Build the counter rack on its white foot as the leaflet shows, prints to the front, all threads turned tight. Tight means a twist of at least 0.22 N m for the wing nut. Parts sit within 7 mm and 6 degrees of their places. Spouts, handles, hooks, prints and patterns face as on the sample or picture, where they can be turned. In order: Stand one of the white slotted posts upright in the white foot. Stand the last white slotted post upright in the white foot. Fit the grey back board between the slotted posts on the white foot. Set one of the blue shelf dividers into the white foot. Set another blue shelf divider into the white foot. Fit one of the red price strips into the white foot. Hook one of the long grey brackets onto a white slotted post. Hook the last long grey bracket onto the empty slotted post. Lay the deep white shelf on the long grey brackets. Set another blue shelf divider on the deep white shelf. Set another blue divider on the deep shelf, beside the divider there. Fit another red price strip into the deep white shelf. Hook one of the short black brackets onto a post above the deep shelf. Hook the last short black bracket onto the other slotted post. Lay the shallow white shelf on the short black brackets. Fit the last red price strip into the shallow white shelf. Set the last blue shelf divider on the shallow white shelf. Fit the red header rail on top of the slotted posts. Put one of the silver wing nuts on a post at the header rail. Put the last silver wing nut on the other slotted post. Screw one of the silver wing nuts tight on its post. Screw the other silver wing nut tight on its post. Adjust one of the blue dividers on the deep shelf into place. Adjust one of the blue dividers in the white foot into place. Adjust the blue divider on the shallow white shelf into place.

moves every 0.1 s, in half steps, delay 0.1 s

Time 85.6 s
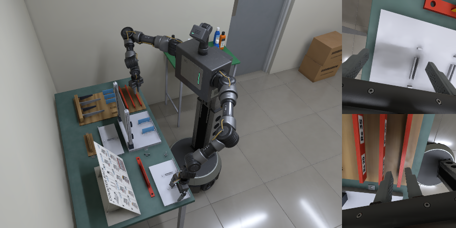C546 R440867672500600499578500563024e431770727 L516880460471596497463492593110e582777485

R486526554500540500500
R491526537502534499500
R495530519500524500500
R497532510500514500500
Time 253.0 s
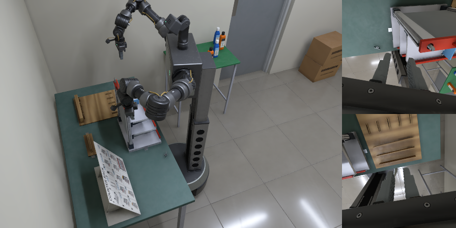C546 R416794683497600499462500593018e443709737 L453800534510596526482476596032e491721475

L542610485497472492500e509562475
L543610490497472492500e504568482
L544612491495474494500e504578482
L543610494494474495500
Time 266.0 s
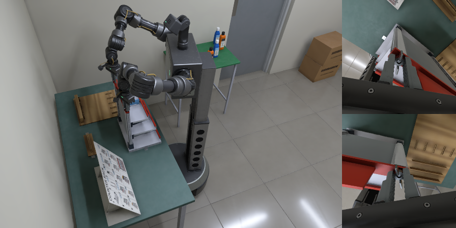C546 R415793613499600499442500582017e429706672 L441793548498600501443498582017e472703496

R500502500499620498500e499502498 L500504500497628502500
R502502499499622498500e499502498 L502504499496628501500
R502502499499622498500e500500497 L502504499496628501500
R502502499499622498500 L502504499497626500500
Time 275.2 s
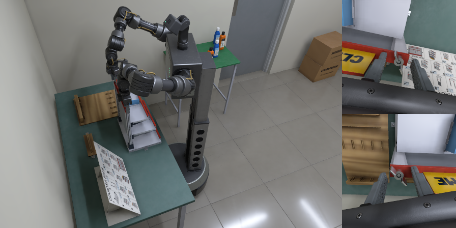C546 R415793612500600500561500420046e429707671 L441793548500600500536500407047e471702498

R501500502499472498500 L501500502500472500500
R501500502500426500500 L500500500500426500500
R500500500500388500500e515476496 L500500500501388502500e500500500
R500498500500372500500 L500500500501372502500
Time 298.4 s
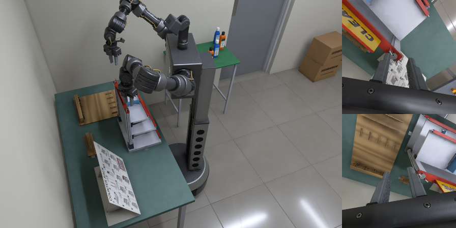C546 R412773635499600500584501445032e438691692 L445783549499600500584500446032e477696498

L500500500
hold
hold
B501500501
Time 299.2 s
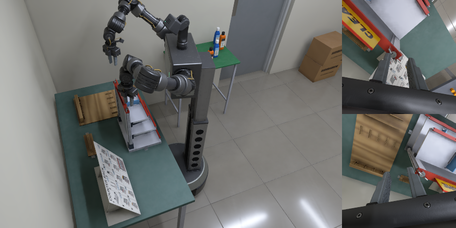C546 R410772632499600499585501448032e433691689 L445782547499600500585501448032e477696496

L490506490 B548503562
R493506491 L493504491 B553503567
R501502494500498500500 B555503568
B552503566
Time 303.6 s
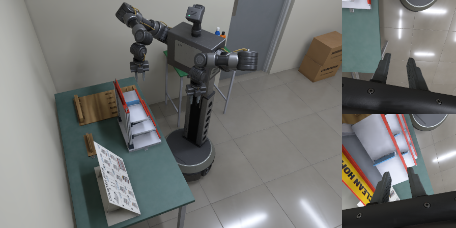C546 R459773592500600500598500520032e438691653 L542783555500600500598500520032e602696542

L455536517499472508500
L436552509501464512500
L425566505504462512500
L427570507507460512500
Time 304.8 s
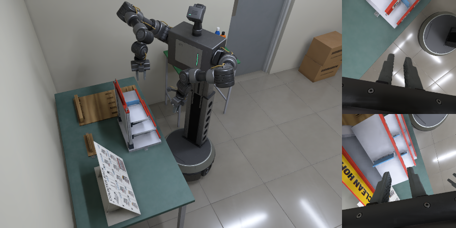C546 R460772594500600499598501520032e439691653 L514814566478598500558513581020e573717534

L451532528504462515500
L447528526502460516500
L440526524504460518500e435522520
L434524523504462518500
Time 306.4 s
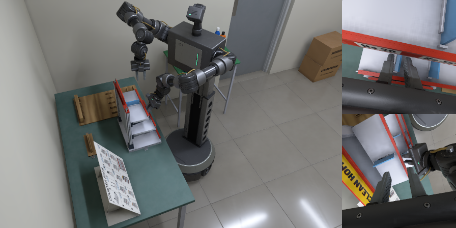C546 R460772594500600499598501520032e439691653 L465834581446581478463500593020e530743551

L500500500500500500500
hold
hold
hold
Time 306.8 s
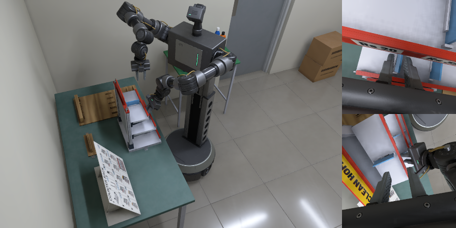C546 R460772594500600499598501520032e439691653 L465835581445581478462500592020e530745551

hold
L504500499
hold
hold
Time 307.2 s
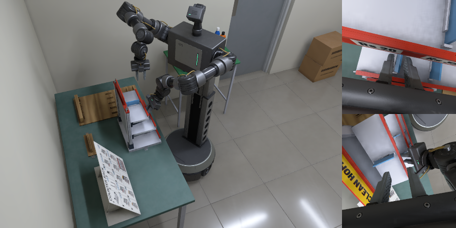C546 R460772594500600499598501520032e438691653 L465835581445581478462500593020e530745551

hold
L502512506
L503524508
L503536508
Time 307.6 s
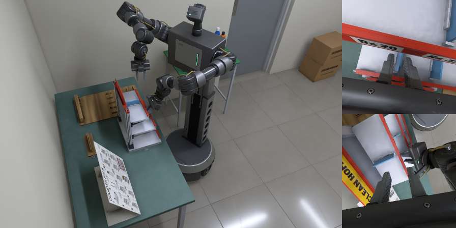C546 R460772594500600499598501520032e438691653 L466837581445581478462500593020e530745551

L502536503498500501500
L501534502
L501528502
L500518500
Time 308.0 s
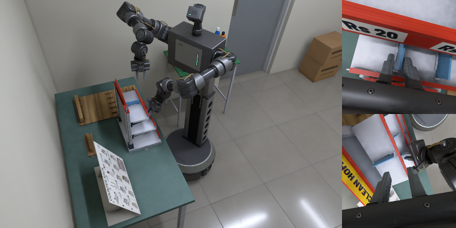C546 R460772594500600499598501520032e438691653 L466843582445580477462500592020e529751551

hold
L500500500
L501500502500500500480
hold
hold
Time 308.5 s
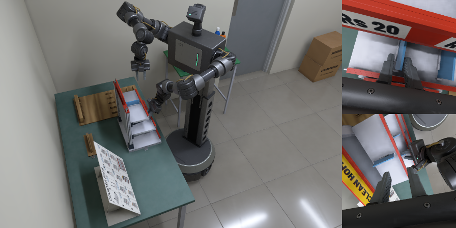C546 R460772594500600499598501520032e438691653 L466845582445580477462500593013e529753551

L500498500
L499498498
L494498495
L488500494
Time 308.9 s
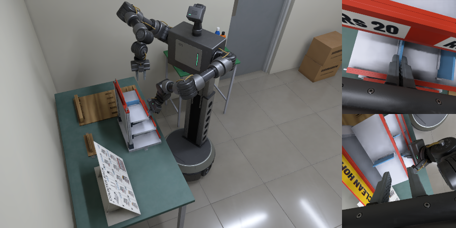C546 R460772594500600499598501520032e438691653 L466845582445580477462500593003e529753551

hold
hold
hold
hold
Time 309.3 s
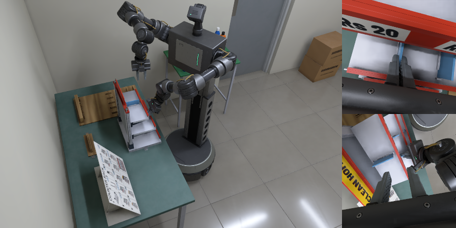C546 R461772594499600499598501520032e439691653 L466845582446581478462500593003e529753552

hold
hold
hold
hold
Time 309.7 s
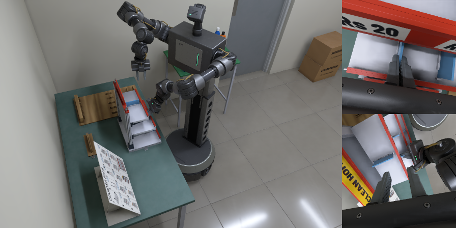C546 R460772594499600499598501520032e439691653 L466845582446581478462500593003e529753552

hold
L497502500500500500500
hold
hold
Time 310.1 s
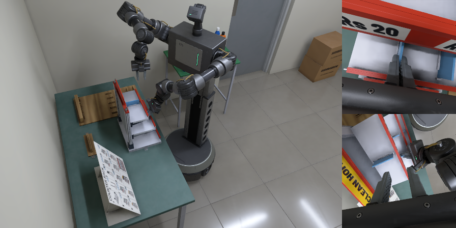C546 R460772594500600499598501520032e438691653 L466845582446581478462500593003e529753552

hold
L500500500
hold
hold
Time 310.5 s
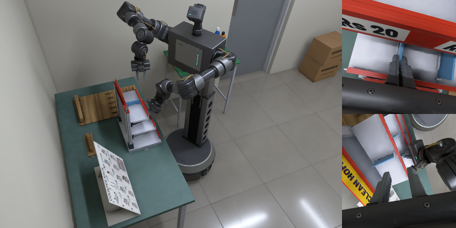C546 R460772594500600499598501520032e438691653 L466845582446581478462500593003e529753552

hold
L500500500500500500515
hold
hold
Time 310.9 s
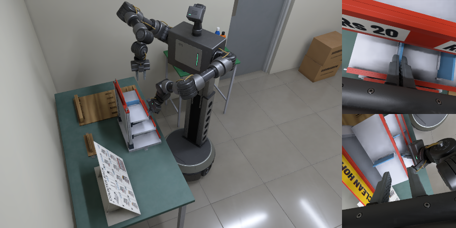C546 R460772594500600499598501520032e438691653 L466845582446581478462500593003e529753551

hold
L500500500
L500490500
L503476500500500503500
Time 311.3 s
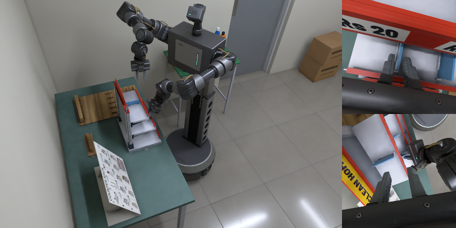C546 R460772594500600499598501520032e438691653 L466845582446581478462500593018e529753551

L507460502
L513448507500500500503
L532456515
L559480530502502499500
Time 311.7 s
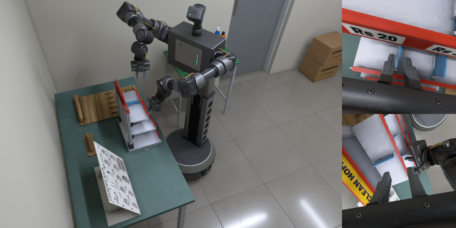C546 R460772594500600499598500520032e438691653 L467838582445580478462500593019e530748551

L571520533503502500500
L568562523e500550497
L546594510e507582492
L518608496e519596488
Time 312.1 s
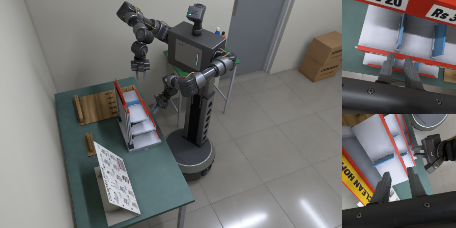C546 R460772594500600499598501520032e438691653 L481843588445581479463499593021e530754550

L485602487500500497500e521588494
L455592482e511570501
L451572485500500497500
L471558492
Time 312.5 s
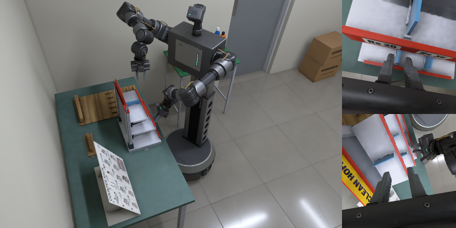C546 R460772594500600499598501520032e438691653 L478861586446582479463499593021e533767550

L489536499
L498516501
L500502500
hold
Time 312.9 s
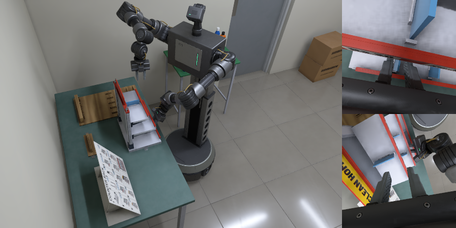C546 R460772594500600499598501520032e438691653 L474869585447582479463499593021e533772551

hold
hold
hold
L499500498
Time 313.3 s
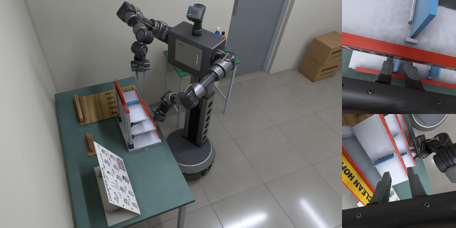C546 R460772594500600499598501520032e438691653 L474869585447582479463499593021e533772551

L499500498
hold
hold
L501512504e507520499
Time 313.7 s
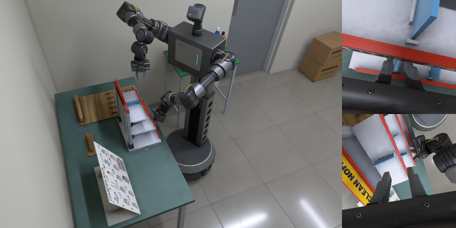C546 R460772594500600499598501520032e438691653 L474869585446582479463499593021e533772551

L504526505499500498500e514538499
L505536503e514542502
L503536500e509534505
L500534500e508530507
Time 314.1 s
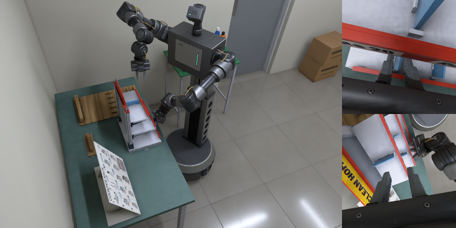C546 R460772594500600499598501520032e438691653 L474874585447582479463500593021e535778551

L500530500e512530503
hold
L501506502
hold
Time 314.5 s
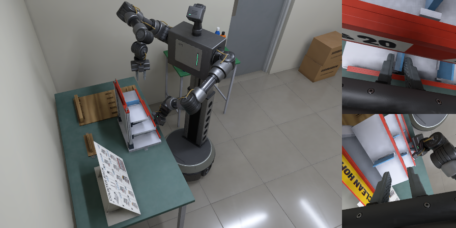C546 R460772594500600499598501520032e438691653 L474879585447582479463500593021e537783552

L501500502500500500479
L500500500
hold
hold
hold
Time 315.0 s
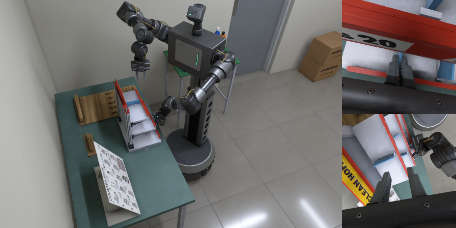C546 R460772594500600499598501520032e438691653 L474879585447582479463500593003e537783552

hold
L500500500500500500515
hold
hold
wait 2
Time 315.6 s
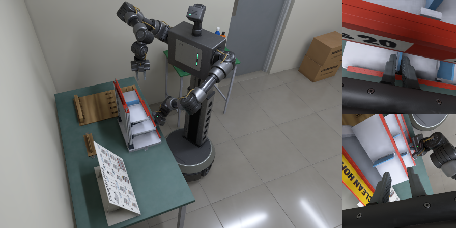C546 R460772594500600499598501520032e438691653 L474879585447582478463500593018e537783552

hold
R500504500500496500500 L504492502
R496510498500488503500 L508478504
R493518498499478506488 L511462504
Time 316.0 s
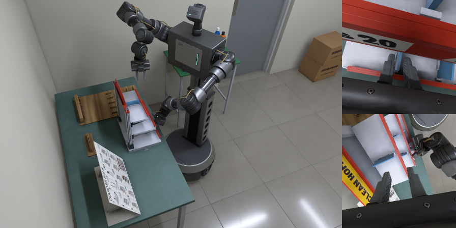C546 R460773594500600499598501522032e438692653 L475878586447582479463500593018e537783552

R491522495501468507500 L514448505
R489524496502464509500 L529440495500500497500
R489522496502460509500 L552436472499498493500
R489522496505460509500 L572438449500496490500e536440452
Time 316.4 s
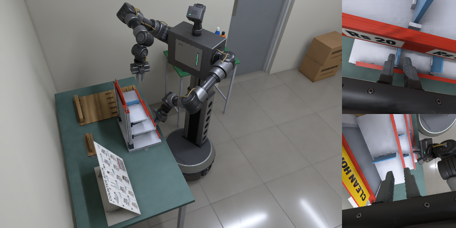C546 R458777593495600499592505539020e439692651 L478869586447582479463500593018e538778549

R491522495505460509500 L582444436499496488500e545434447
R491522495505462509500 L586450428499496488500e558436447
R489522493505462509500 L587454427499496488500e569440449
R488524494506462508500 L587456430499496488500e575440449
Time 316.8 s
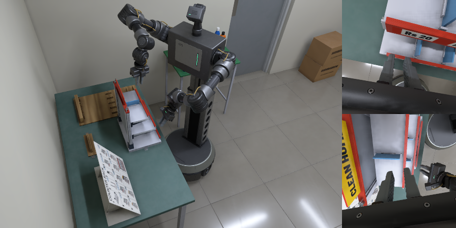C546 R456781592490599500577508563020e441693648 L493858575454586477461503592018e547766539

R488526494506460508500 L587454430499498488500e581436454
R488528494506460508500e513504485 L590454430499498486500e586438461
R487528493505462509500 L590454433499496483500
R487528493505462509500 L591454434501494482500
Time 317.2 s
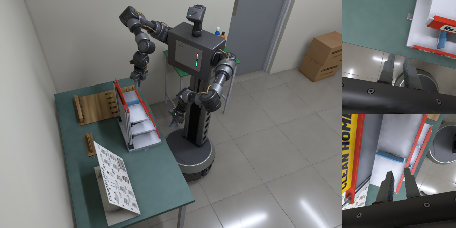C546 R453787591484599501557509582020e444695645 L511849561461589476460507591018e563755530

R485534494505460509500 L594460435504494482500
R484532492503460508500 L590460437504496482500
R485530491503460508500 L588458437502496483500e602452491
R487528493503460508500 L575464444502498486500e586456499
